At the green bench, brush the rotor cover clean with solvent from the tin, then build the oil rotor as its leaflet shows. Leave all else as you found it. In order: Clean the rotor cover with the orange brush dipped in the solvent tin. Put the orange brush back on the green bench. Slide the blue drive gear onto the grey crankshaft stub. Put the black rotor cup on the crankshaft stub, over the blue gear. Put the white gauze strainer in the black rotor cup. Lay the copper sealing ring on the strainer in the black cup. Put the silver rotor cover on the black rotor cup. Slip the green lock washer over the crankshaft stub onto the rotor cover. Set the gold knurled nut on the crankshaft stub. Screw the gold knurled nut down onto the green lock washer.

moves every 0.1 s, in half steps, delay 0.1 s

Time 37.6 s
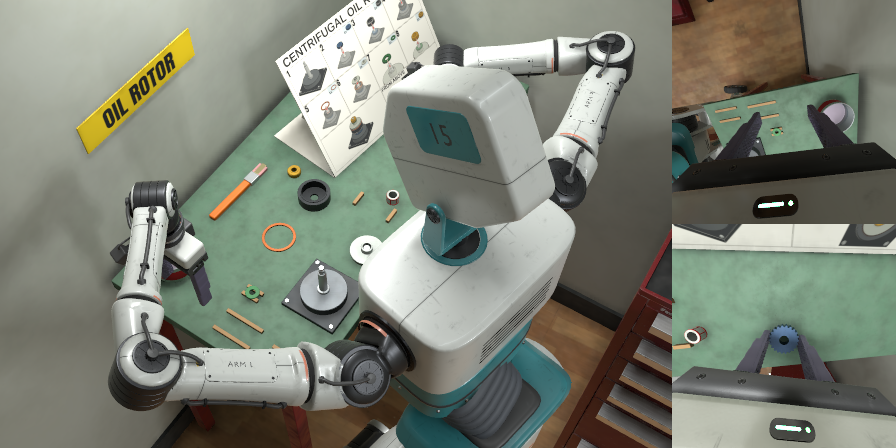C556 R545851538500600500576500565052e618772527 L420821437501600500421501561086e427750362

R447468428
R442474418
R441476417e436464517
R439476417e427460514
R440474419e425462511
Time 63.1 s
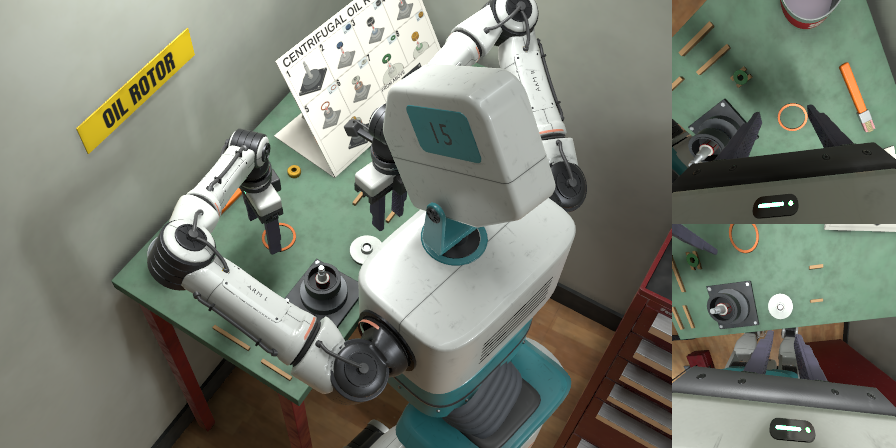C556 R518820474499600500576501566039e576745526 L454845483500600500454500589086e436755416

R570504545e594530519 L513532518
R554502534e573526510 L503520504
R536502522e547518504
R518502513e525508502
R507502505 L498500500500500500500
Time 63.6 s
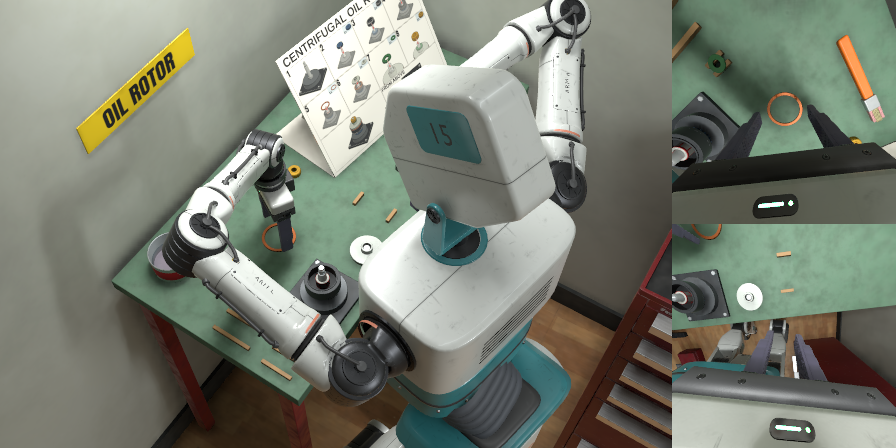C556 R533821483499600500576501566039e594751529 L457851487500600500456500590086e437758419

hold
hold
hold
L500506502
L500512502
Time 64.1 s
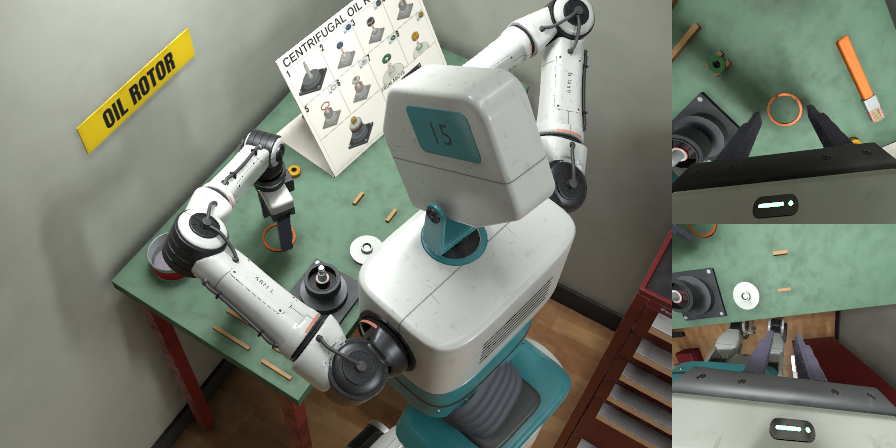C556 R534821484500600501576500565039e593751529 L457851487500600500456500590086e437758419

L500522502
L498528502
L500524502
L500516500
hold
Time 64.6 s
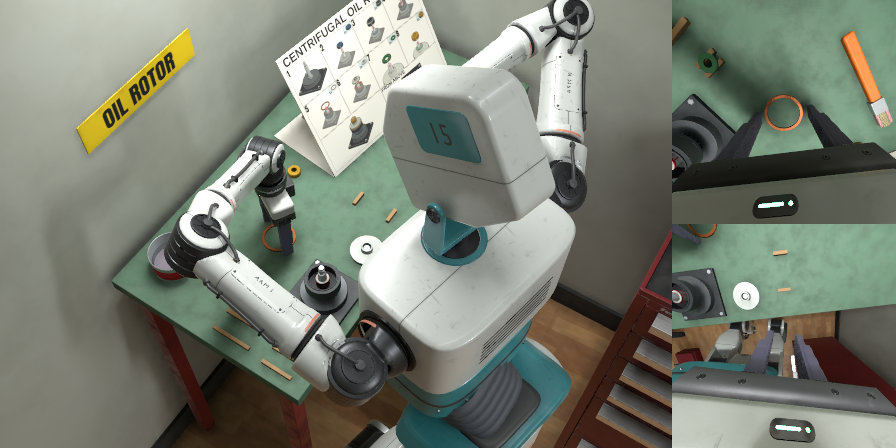C556 R534821484500600501576500565039e593751529 L457857487500600500456500590086e437761420

hold
L500500500500500500460
L500500500500500500460
L500500500500500500460
hold
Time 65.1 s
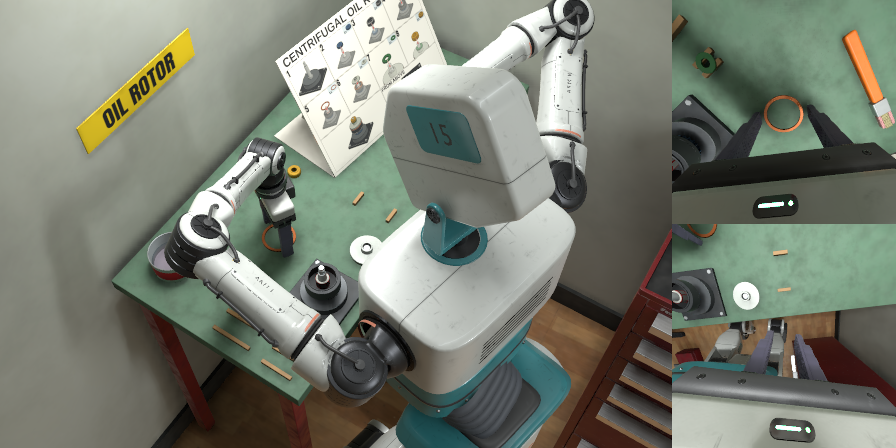C556 R534821484500600501576500565039e593751529 L457857487500600500456500590083e436762420

L500500500500500500460
L500500500500500500490
L500500500500500500490
L500500500500500500490
hold
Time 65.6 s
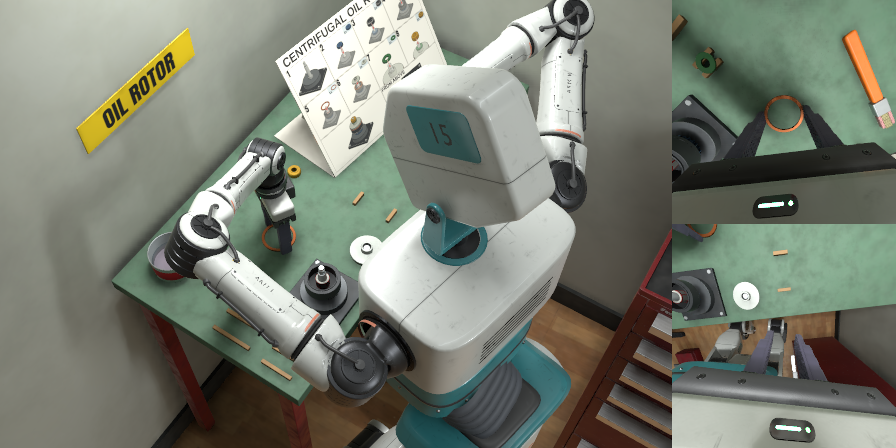C556 R534821484500600501576500565039e593751529 L457857487500600500456500590070e436762420

hold
hold
hold
hold
L500488500
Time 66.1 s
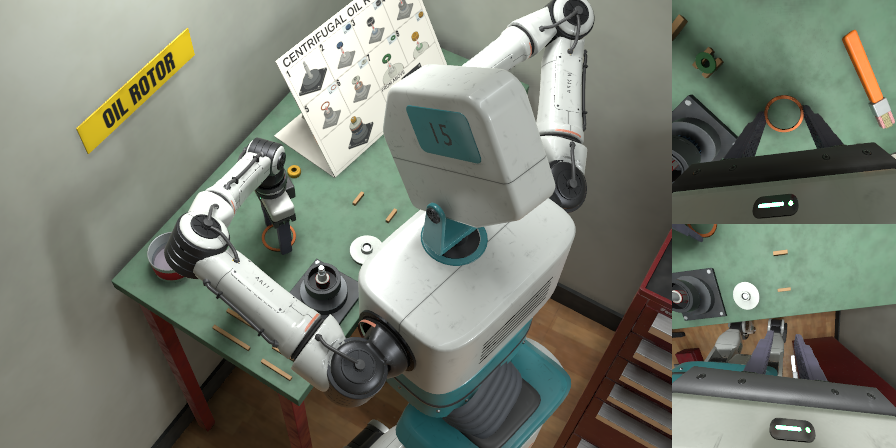C556 R534821484500600501576500565039e593751529 L457857487500600500456500590070e436762420

L502476500
L507456493
L513438480
L524428462e498446464
L535426443
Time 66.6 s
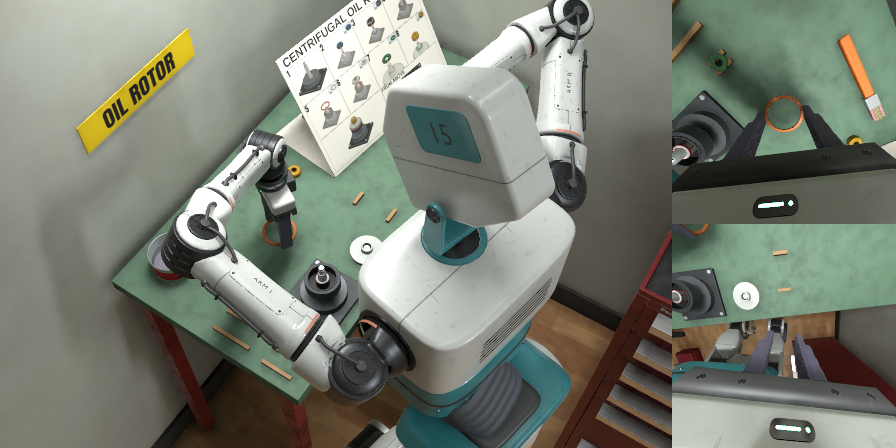C556 R534821484500600501576500565039e593751529 L459846484500600501456499590070e436753415

L542426436
L542426434
L542428434
L545432432
L550452425e506460450
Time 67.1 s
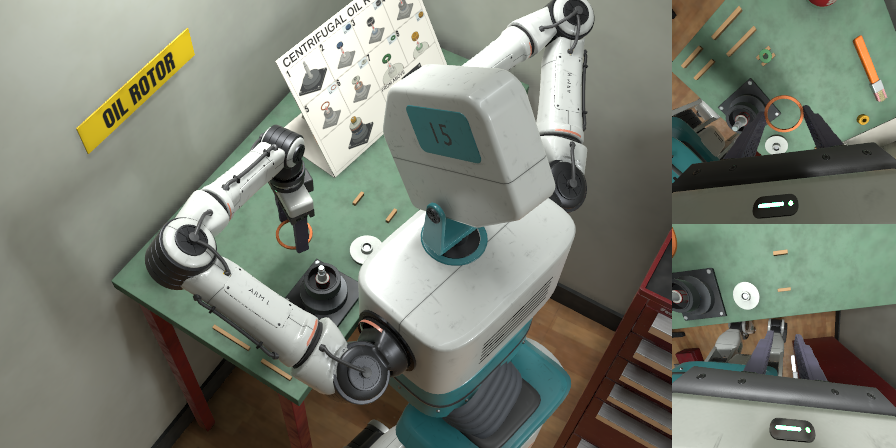C556 R534821484500600500576500565039e593751529 L470826467499600501456499590070e436740401

L552476420e505468455
L544508434e501486471
L531536454e497502492
L514554477e494512511
L505560493e493518519
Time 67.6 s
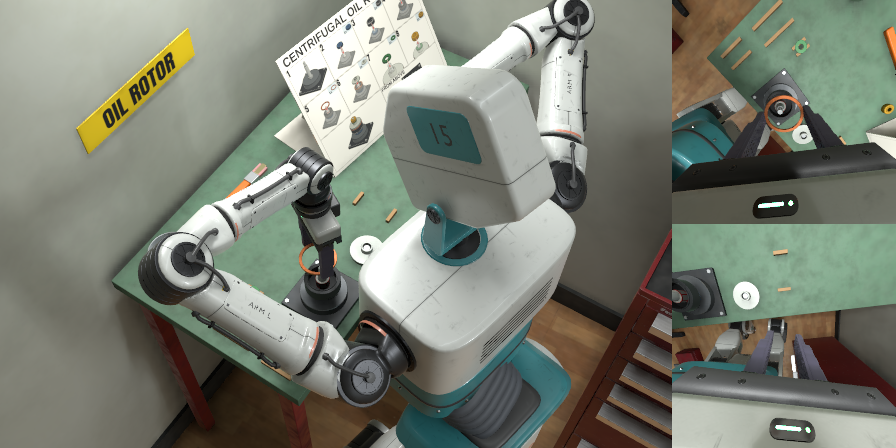C556 R534821484500600501576500565039e593751529 L481826450499600500456499590070e436737395

L502550500e495516519
L500532500
L500514500
R500500500
hold
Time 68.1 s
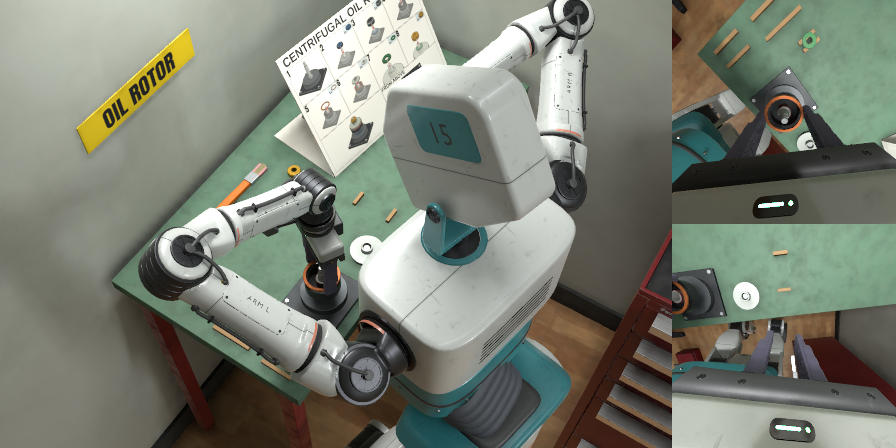C556 R534821484500600501576500565039e593751529 L481836450500600500456500590070e435739398

hold
hold
hold
hold
L500504502
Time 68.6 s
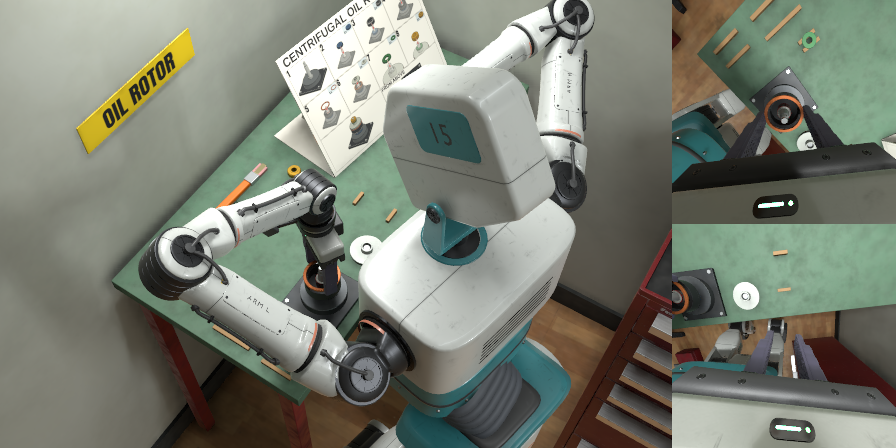C556 R534821484500600501576500565039e593751529 L481836450500600500456500590070e435739398

L500508502
L500510502
L500510500
L500510500
L500508500
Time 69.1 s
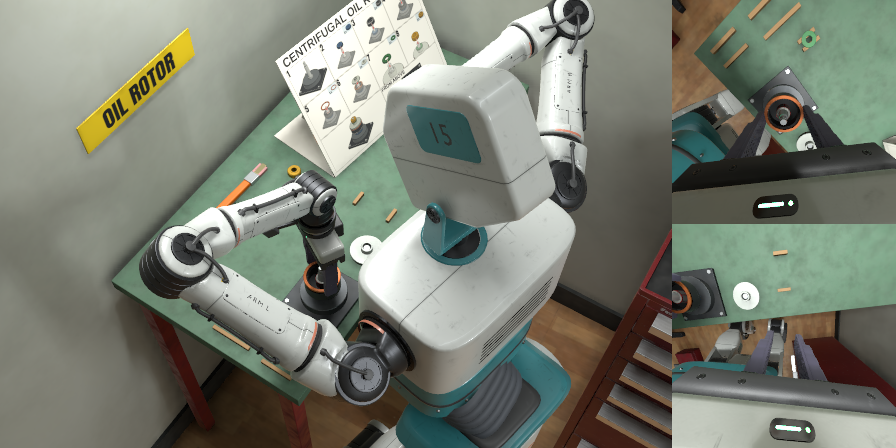C556 R534821484500600501576500565039e593751529 L481838450500600500456500590070e435740399

L500504500
L500502500
hold
hold
hold
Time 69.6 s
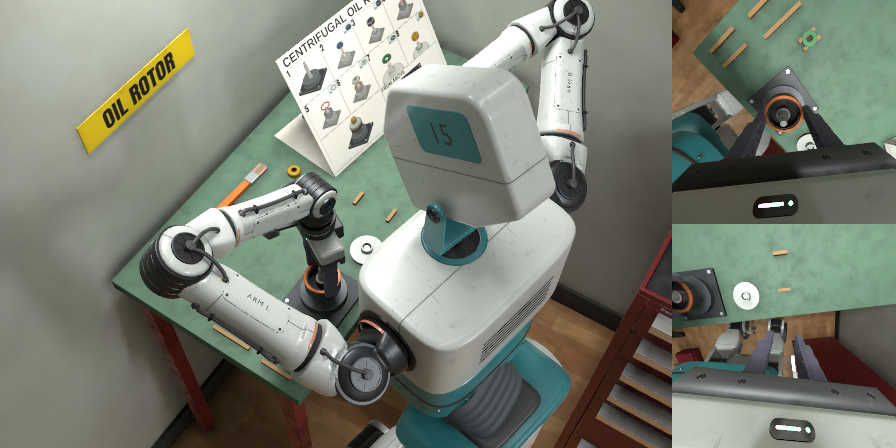C556 R534821484500600501576500565039e593751529 L481839450500600500456500590070e435741400

L500502500500500500511
hold
hold
hold
hold
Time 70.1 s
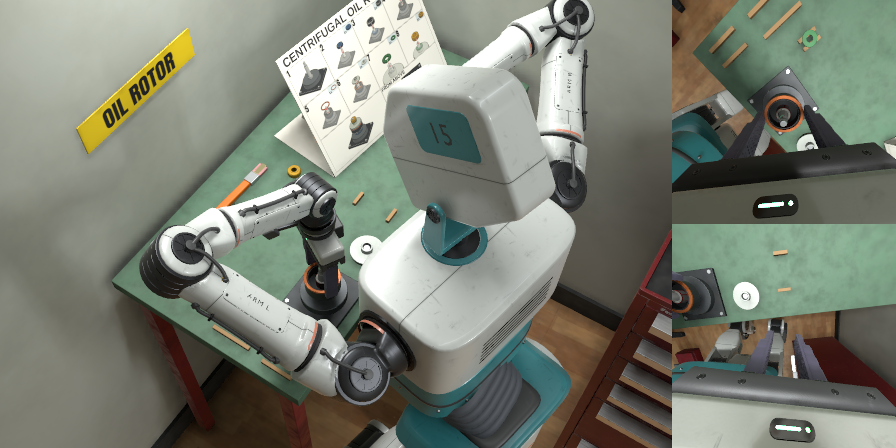C556 R534821484500600501576500565039e593751529 L481839450500600500456500590081e435741400

hold
R496502499 L500494500
R488508498 L500486500
R475516494 L496470499
R460526489 L491452495
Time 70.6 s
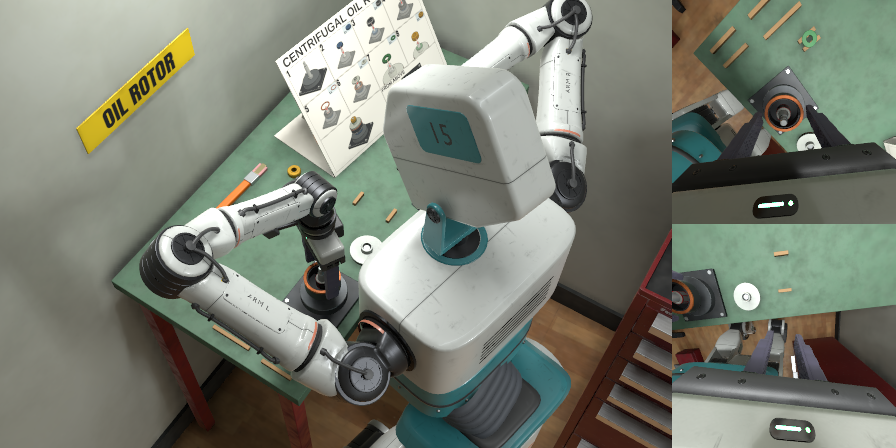C556 R532823483500600501576500565039e590751529 L481837450500600500456500590081e435740398

R443536485 L473444486500500500463
R428544482 L448448470
R419550479e403504492 L427460462
R417552479e407508487 L414474460
R428550482e419516487 L409484463
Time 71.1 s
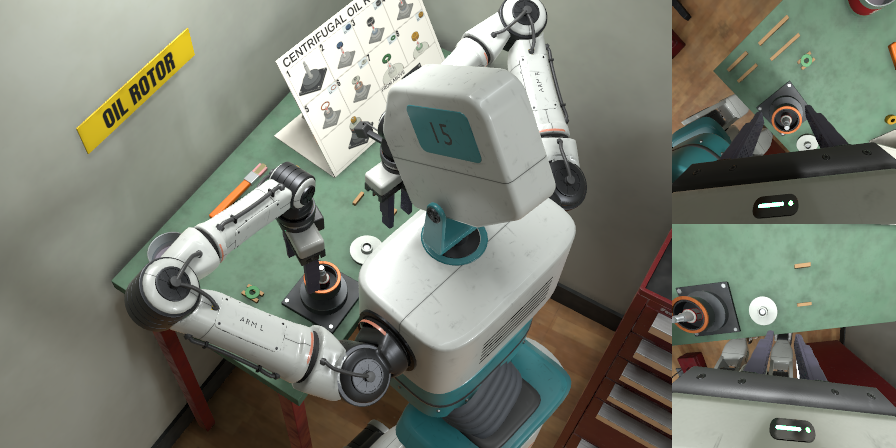C556 R514834479501600501576499566039e565752528 L468824444500600501457499590056e430741378

R447548487e438524490 L406488469
R466542491498500502500e463520494 L403492478
R485532496 L400496486
R496518501 L399498492
L402500494e495516481
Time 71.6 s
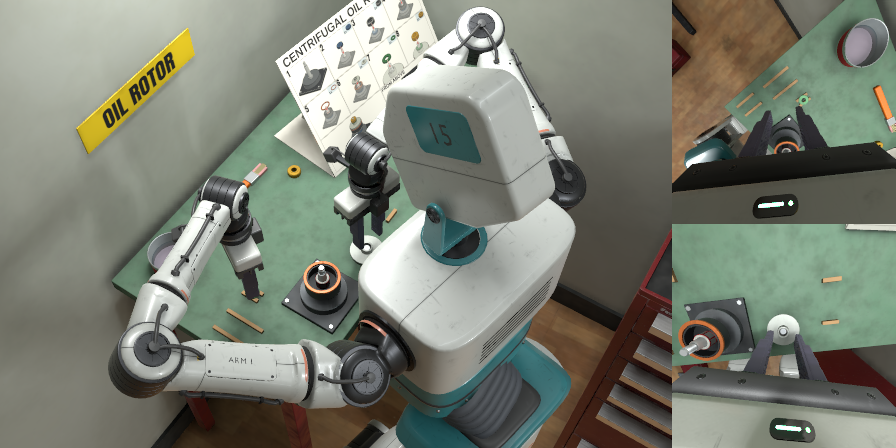C556 R504845476500600500576500565039e555757527 L442821437500600501457500590044e426750363

R500500500 L408500497e496510490
L420500497e497510496
L441502498e498508498
R500500500 L461500498
L480500499
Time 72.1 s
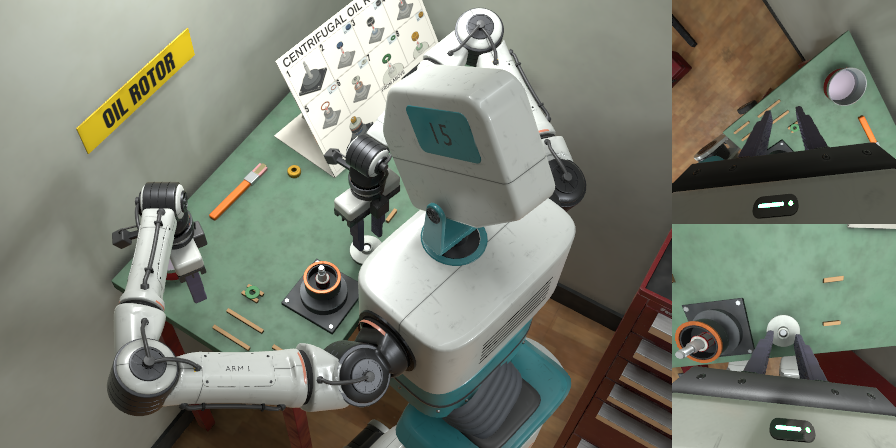C556 R504845476500600500576500565039e555756527 L421822436500600500457500590044e425752361

hold
L498500500500500500500
hold
hold
R498506500
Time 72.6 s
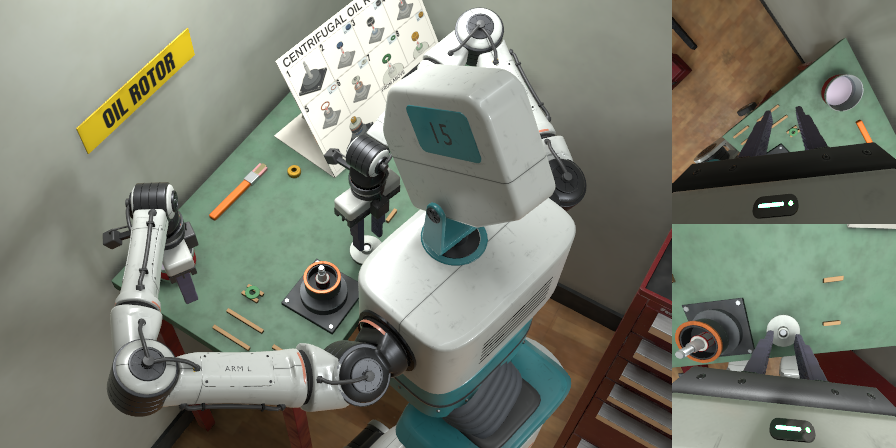C556 R504845476500600500576500565039e555757527 L419822436500600500457500590044e425753361

R498516500
R498526500
R500532498
R500528498
R500518500
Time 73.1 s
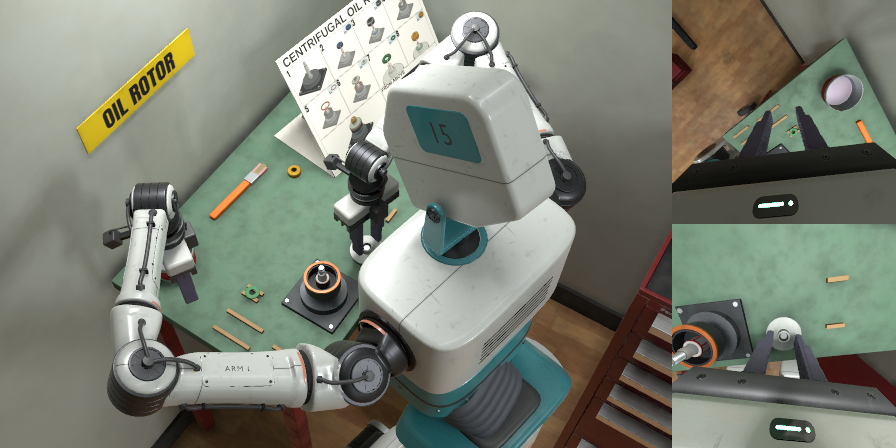C556 R503851476500600500576500565039e553760527 L419822436500600500457500590044e425753361

hold
R500502500
R500500500500500500461
hold
hold
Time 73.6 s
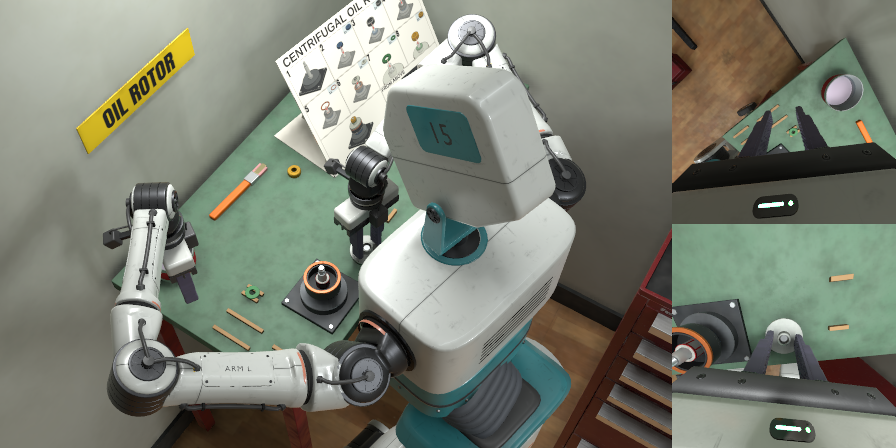C556 R503853476500600500576500565039e553761527 L419822436500600500457500590044e425753361

hold
hold
hold
hold
hold
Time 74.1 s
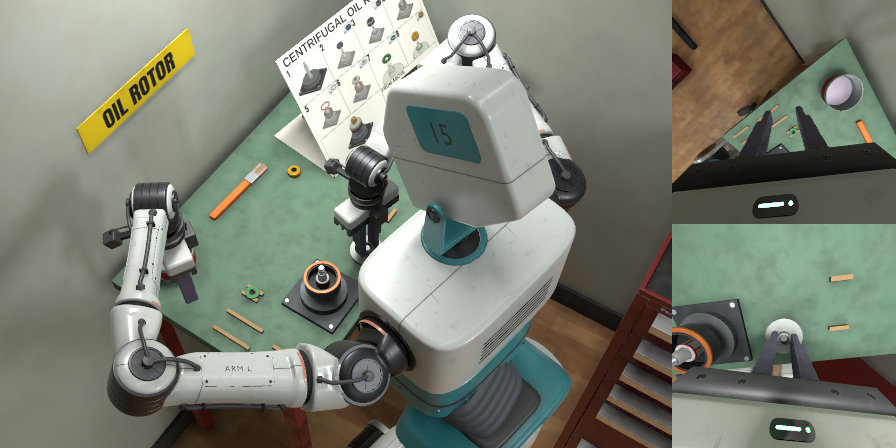C556 R503853476500600500576500565023e553761527 L419822436500600500457500590044e425753361

R500490500
R500476498
R497456496
R492436491
R478424477
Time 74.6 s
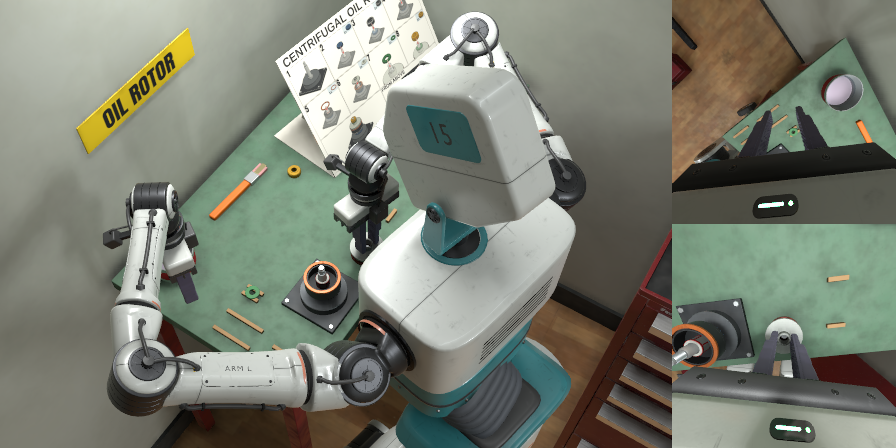C556 R503846476500600500576500565023e554756526 L419822436500600500457500590044e425753361

R465420459e468454465
R457420450 L500500500
R455422447
R449438440
R442458433
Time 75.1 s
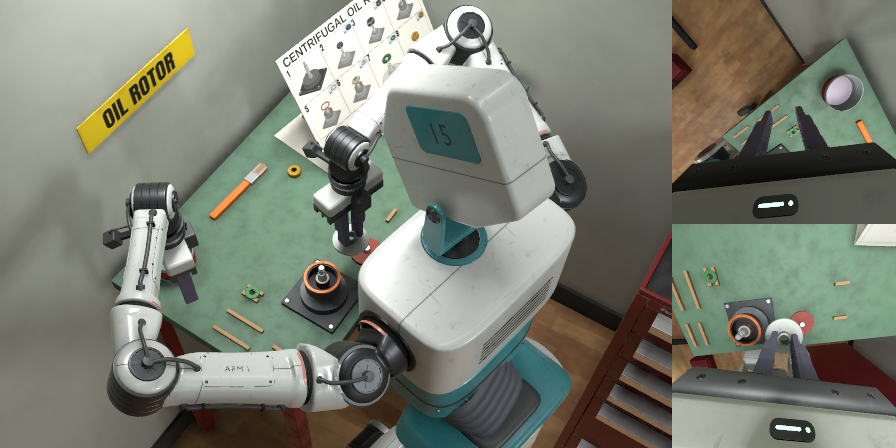C556 R493824464500600500576500565023e543746515 L420821436500600500457500590044e425753361

R445484436
R455502447e451496451
R473516470
R488520490
R498514498
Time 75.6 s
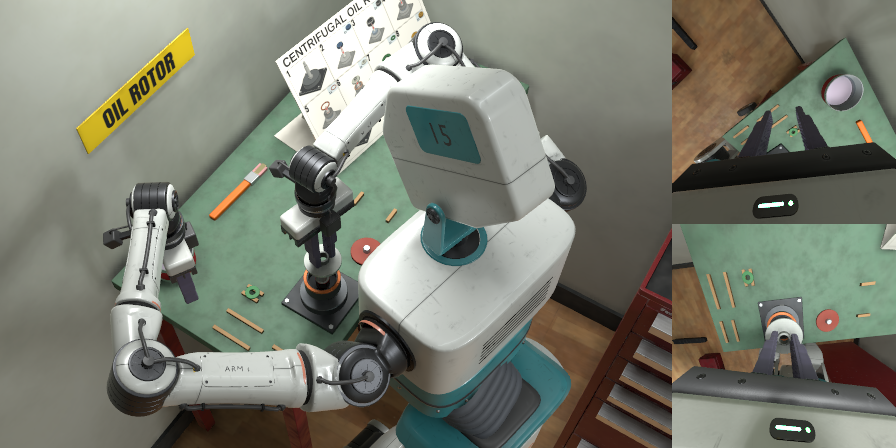C556 R481823450500600500576500565023e532746505 L420821436500600500457500590044e425753361

hold
hold
hold
hold
R500506500
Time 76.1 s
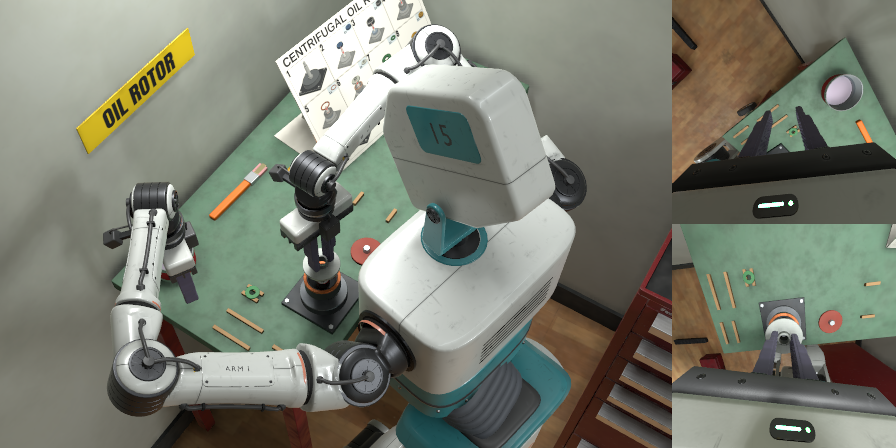C556 R481824450500600500576500565023e532746505 L420821436500600500457500590044e425753361

R498514500
R498520498
R500524498
R500526500
R500526500
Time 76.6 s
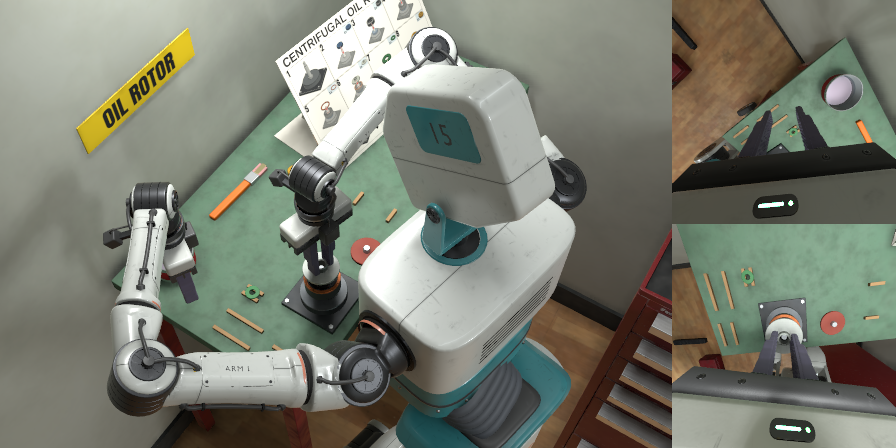C556 R481829450500600500576500566023e531749505 L420821436500600500457500590044e425753361

R500526500
R500524500
R500518500
R500514500
hold
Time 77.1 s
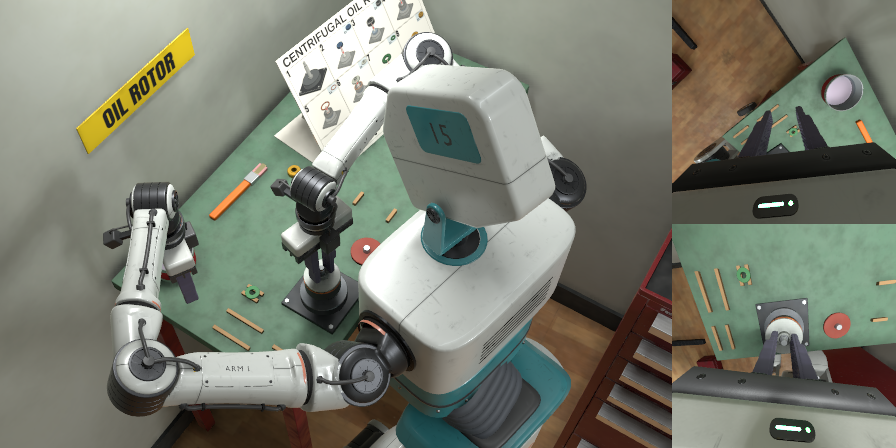C556 R481835450500600500576500566023e529751506 L420821436500600500457500590044e425753361

hold
hold
hold
hold
R500502500500500500511
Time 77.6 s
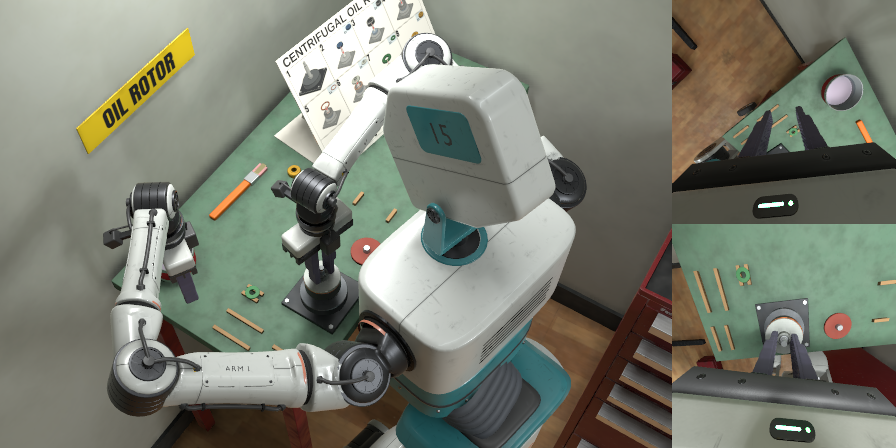C556 R481835450500600500576500566023e529751506 L420821436500600500457500590044e425753361

hold
hold
hold
hold
hold
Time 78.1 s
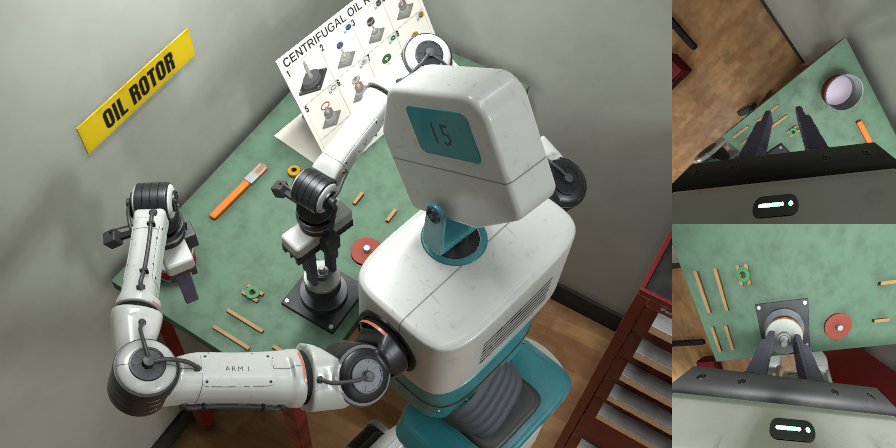C556 R481836450500600500576500566034e529751506 L420822436500600500457500590044e425753361

R500496500
R500486500
R500468500 L502502502500504500500
R500448500 L509508505500510500500
R498430511500502500511e518466497 L516514510500518500500
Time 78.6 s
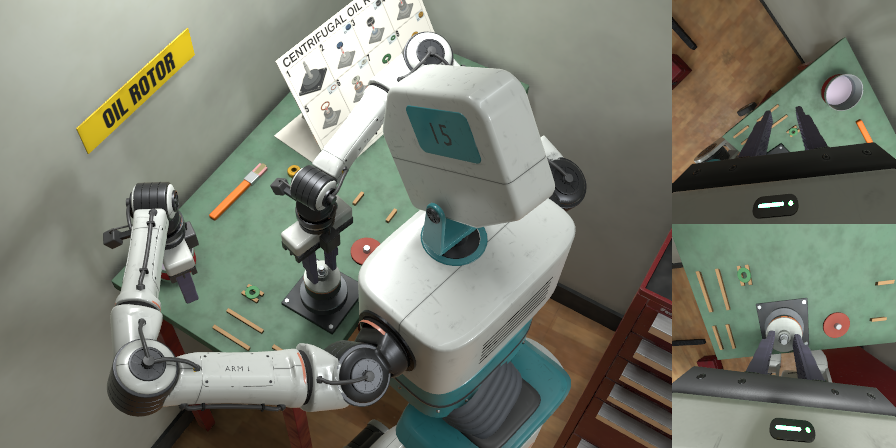C556 R481831450500600500576500565034e531749505 L420822437500600500458500591044e425753362

R494420527500504500500 L523520514500526500500
R489434553500510500500 L527524518500532500500
R483464578500520498500 L530526519500534500500
R479490595500528498500 L528526520500536500500
R480504601500530500500 L527526518500534500500
